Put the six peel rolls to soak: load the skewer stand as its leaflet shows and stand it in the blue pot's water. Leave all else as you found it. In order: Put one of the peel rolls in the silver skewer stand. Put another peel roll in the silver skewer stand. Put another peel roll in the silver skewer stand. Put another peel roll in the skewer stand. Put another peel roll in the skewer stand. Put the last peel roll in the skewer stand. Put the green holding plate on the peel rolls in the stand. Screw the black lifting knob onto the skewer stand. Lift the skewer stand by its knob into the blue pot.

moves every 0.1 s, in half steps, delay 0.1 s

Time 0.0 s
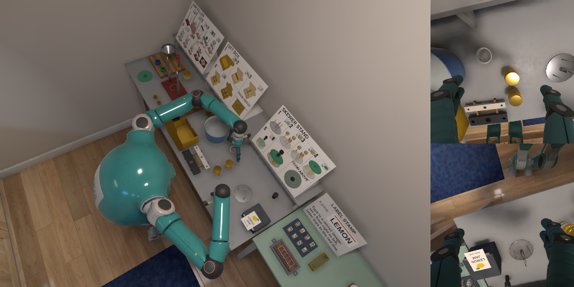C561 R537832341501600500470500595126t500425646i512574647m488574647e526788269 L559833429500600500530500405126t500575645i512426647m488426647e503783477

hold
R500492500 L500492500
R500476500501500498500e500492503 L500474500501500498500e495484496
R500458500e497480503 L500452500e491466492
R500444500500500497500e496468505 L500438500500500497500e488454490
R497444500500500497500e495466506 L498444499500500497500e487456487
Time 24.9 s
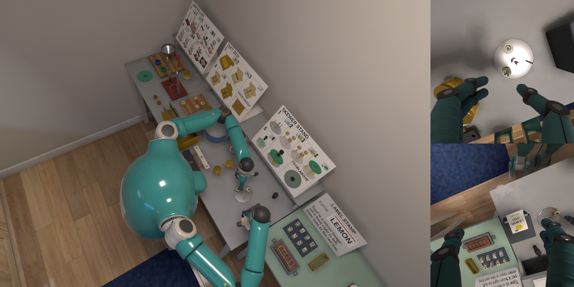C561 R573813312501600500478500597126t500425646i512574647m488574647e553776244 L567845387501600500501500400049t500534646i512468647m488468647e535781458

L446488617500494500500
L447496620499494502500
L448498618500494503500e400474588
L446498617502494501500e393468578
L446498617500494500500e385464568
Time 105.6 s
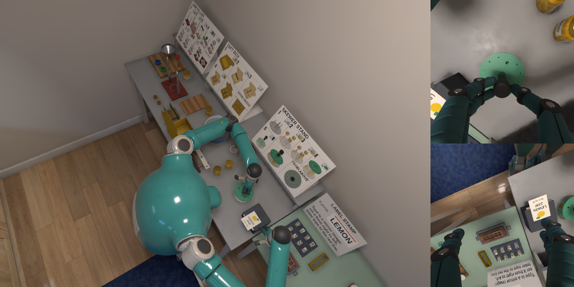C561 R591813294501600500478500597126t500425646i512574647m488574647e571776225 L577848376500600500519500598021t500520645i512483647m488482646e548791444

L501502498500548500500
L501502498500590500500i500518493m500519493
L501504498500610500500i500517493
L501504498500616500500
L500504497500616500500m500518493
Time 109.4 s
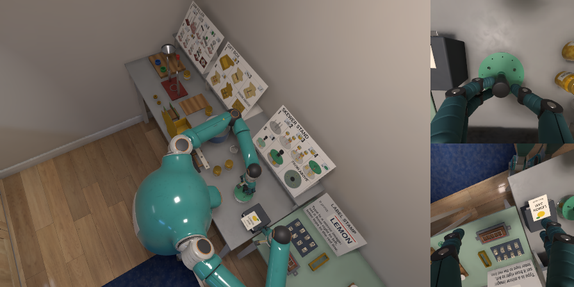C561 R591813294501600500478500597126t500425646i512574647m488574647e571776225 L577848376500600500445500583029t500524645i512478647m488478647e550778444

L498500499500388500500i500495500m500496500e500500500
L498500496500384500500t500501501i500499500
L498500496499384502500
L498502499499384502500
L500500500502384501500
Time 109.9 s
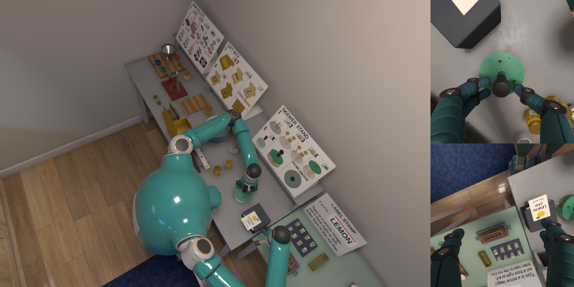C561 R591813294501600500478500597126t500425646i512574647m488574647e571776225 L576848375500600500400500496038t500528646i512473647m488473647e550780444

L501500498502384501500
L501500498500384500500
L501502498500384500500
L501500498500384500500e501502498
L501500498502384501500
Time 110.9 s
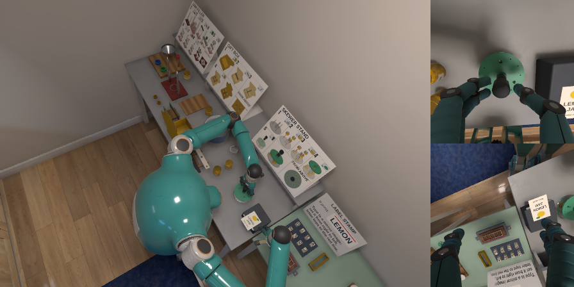C561 R591813294501600500478500597126t500425646i512574647m488574647e571776225 L577848375500600500558500419038t500528646i512473647m488473647e549784444

L500500500502384501500
L502500501500384500500
L500502503500384500500e497506503
L500500503500384500500
L499498502502384501500
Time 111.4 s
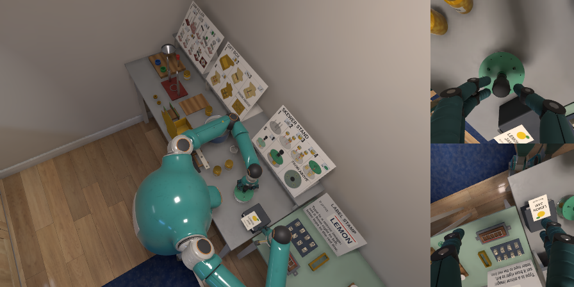C561 R591813294501600500478500597126t500425646i512574647m488574647e571776225 L577848375500600500599500512038t500528646i512473647m488473647e549787444

L499500502502384501500
L499502502500384500500
L499500502500384500500
L500500500500392500500
L500502500500432500500
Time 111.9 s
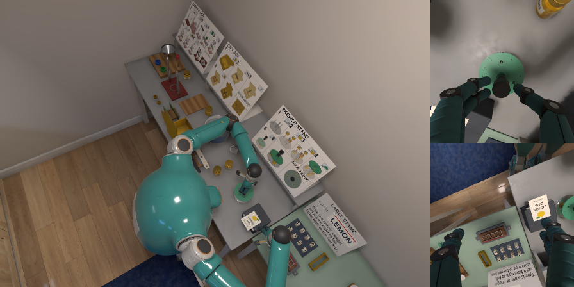C561 R591813294501600500478500597126t500425646i512574647m488574647e571776225 L577848376500600500546500589038t500528646i512473647m488473647e548790445

L500500500500474500500
hold
hold
hold
L498500499t500494500i500505500m500505500
L496498499
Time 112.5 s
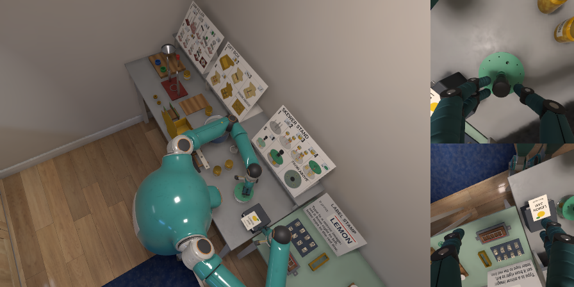C561 R591813294501600500478500597126t500425646i512574647m488574647e571776225 L577848376500600500517500598036t500527646i512474647m488474647e548791444

Lt500494500i500505500m500505500
Lt500494500i500505500m500505500
Lt500494500i500505500m500505500
Lt500500499i500505500m500505500
Li500505500m500501500
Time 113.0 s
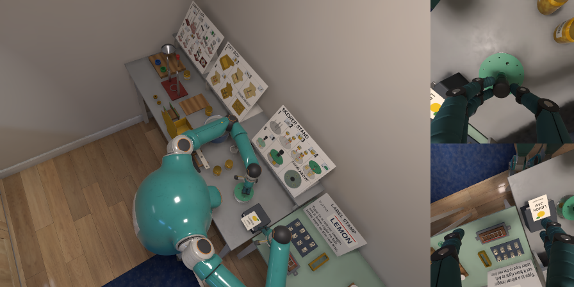C561 R591813294501600500478500597126t500425646i512574647m488574647e571776225 L576848375500600500518500598024t500522646i512482647m488480647e548791445

Li500505500
Lt500488497i500505498m500507498
L500500500500508500500t500479493i500510496m500513496
L500502500500548500500i500511495m500514495
L501504498500590500500i500512495
L501504498500612500500t500480491i500514494m500516494e504482498
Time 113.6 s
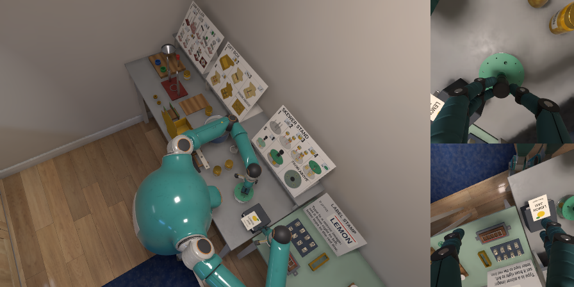C561 R591813294501600500478500597126t500425646i512574647m488574647e571776225 L577848376500600500549500587020t500519645i512483646m488481647e548790445

L500504497500616500500t500477490i500515494m500517494
L500504497500616500500t500475489i500517493m500519493
L498506496500616500500
L498506496500616500500
L498504496499618502500
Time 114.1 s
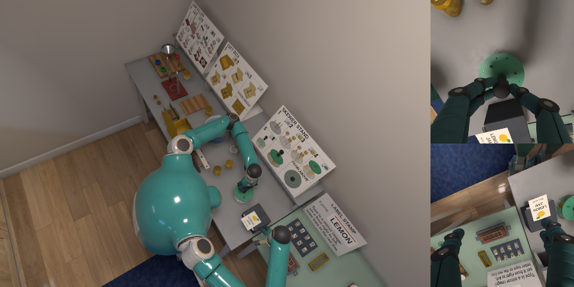C561 R591813294501600500478500597126t500425646i512574647m488574647e571776225 L577848375501600500600499498019t500519645i512484646m488482646e549786444

L497504497499618502500
L496506499500616500500
L494506498500616500500e503486500
L494504498500618500500
L494506500500618500500
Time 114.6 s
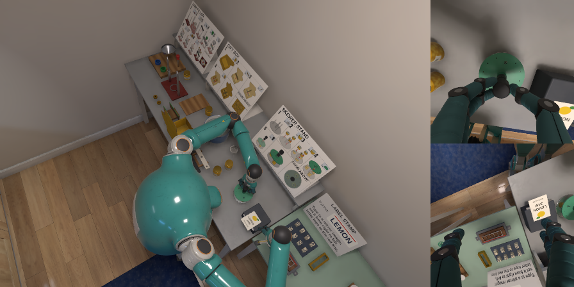C561 R591813294501600500478500597126t500425646i512574647m488574647e571776225 L577848374500600500546500411019t500519645i512484646m488481646e550783444

L494506500500616500500
L493506502500616500500
L495506503500616500500
L495506503500616500500
L496506505500616500500
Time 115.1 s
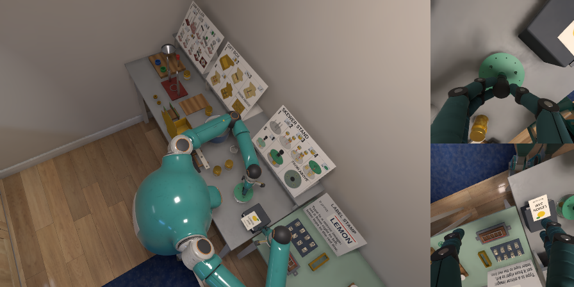C561 R591813294501600500478500597126t500425646i512574647m488574647e571776225 L576848374501600500444500417019t500519645i512484646m488481646e550781444

L496506505502616501500
L498506506502616501500e500488500
L498506506500616500500
L499506507500616500500
L499506507500616500500
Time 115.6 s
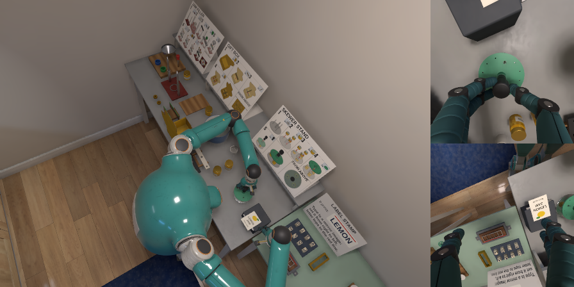C561 R591813294501600500478500597126t500425646i512574647m488574647e571776225 L576848374500600500401500510019t500519645i512484646m488481646e550779444

L500506506500616500500
L502506507500616500500
L503506505500608500500
L503506505500568500500
L502506504500526500500
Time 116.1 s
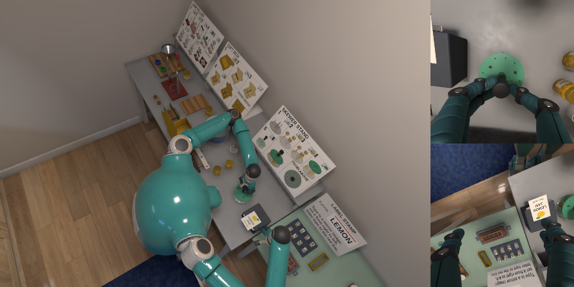C561 R591813294501600500478500597126t500425646i512574647m488574647e571776225 L576848375500600499449500586019t500519645i512484646m488481646e550778444

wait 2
L503504503t500482493i500513495m500515495
L503502503t500494498i500505499m500505499
L503500503t500501500i500499500m500499500
Lt500502500i500498500m500498500
Lt500503500i500497500m500497500
L503500503501490498500t500504500i500496500m500496500
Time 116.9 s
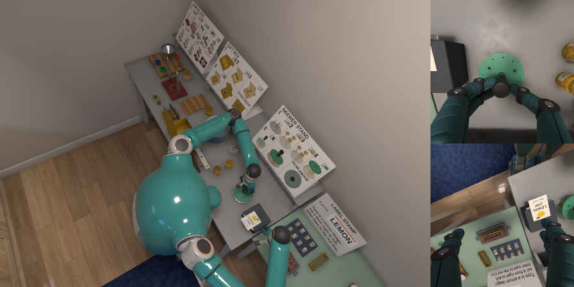C561 R591813294501600500478500597126t500425646i512574647m488574647e571776225 L576848375500600499451500587024t500521646i512481647m488479647e550777444

L502500501500450500500t500507500i500492500m500493500e501494498
L498500499502408501500i500491500m500495500
L498500499502390501500i500494500
L500500497500386500500t500501500i500498500
L500502497500384500500i500501500
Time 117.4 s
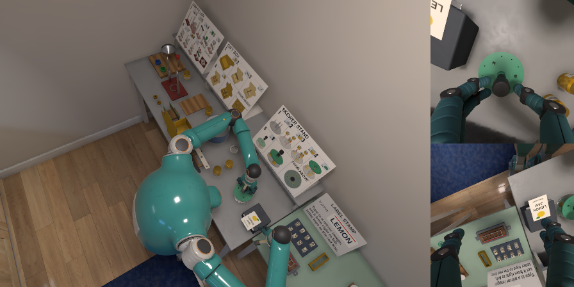C561 R591813294501600500478500597126t500425646i512574647m488574647e571776225 L576848375500600500408500539039t500528646i512472647m488473647e550778444

L500502497500384500500
L500502497500384500500
L501500498500384500500
L501500498500384500500e500504500
L501502498500384500500
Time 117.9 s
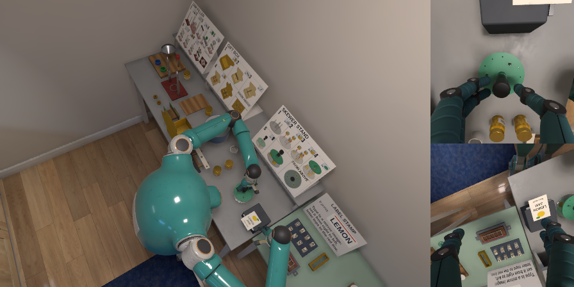C561 R591813294501600500478500597126t500425646i512574647m488574647e571776225 L576848375500600500422500437038t500528646i512473647m488473647e550780444

L501502498500384500500
L502500501502384501500
L502500501499384502500
L501500498500384500500
L500502500502384501500e501504498
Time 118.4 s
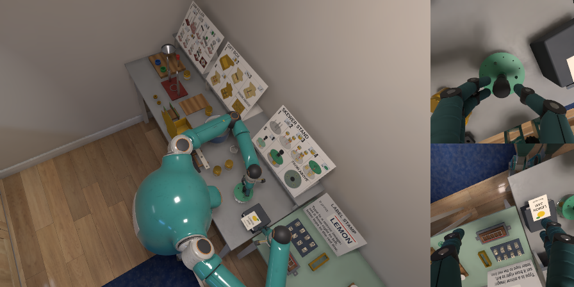C561 R591813294501600500478500597126t500425646i512574647m488574647e571776225 L577848375500600500518500402038t500528646i512473647m488473647e550783444

L500500500500384500500
L502500501500384500500
L502500501500384500500
L502502501502384501500
L500500503502384501500
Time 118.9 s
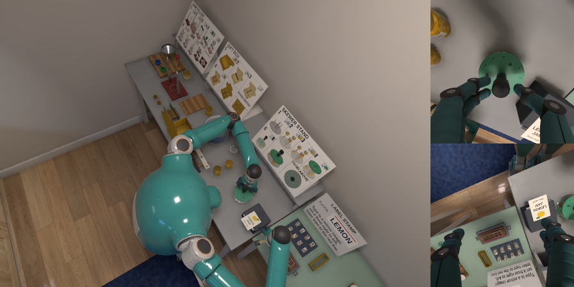C561 R591813294501600500478500597126t500425646i512574647m488574647e571776225 L577848375500600500595500469038t500528646i512473647m488473647e550786444

L500500503500384500500
L499500502500384500500
L499500502500384500500e497506500
L500500500500384500500
L499500502500384500500
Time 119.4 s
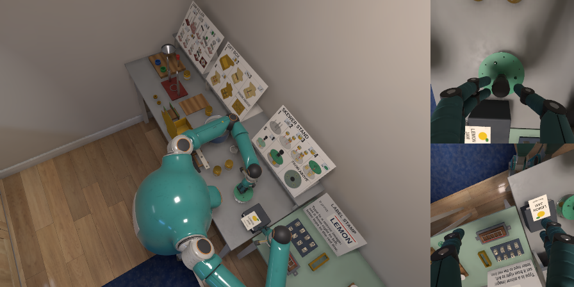C561 R591813294501600500478500597126t500425646i512574647m488574647e571776225 L577848375500600500573500569038t500528646i512473647m488473647e549788444

L497502500499392502500
L500500500500432500500
L500500500502474501500
hold
hold
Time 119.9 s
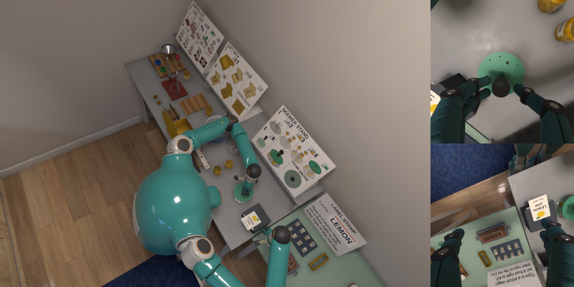C561 R591813294501600500478500597126t500425646i512574647m488574647e571776225 L577848375500600500518500598038t500528646i512473647m488473647e548790444

hold
L498500499t500495500i500505500m500506500
L497498497
L497498497t500495500i500505500
Lt500495500i500505500m500506500
Lt500495500i500505500m500506500
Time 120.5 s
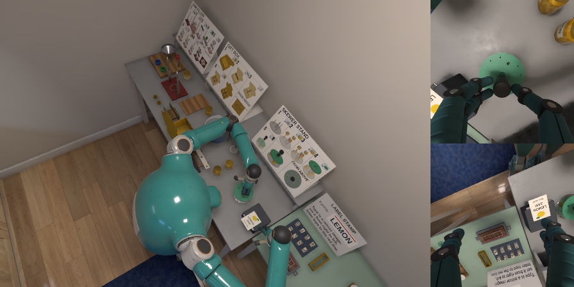C561 R591813294501600500478500597126t500425646i512574647m488574647e571776225 L576848375500600500518500598028t500523646i512478647m488478647e548790444

Lt500499500i500505500m500506500
Li500505500m500501500
Li500505500
Lt500494498i500503499m500505498
L499502502500508500500t500485495i500509497m500512496
L500504500498548499500t500480492i500512494m500516494
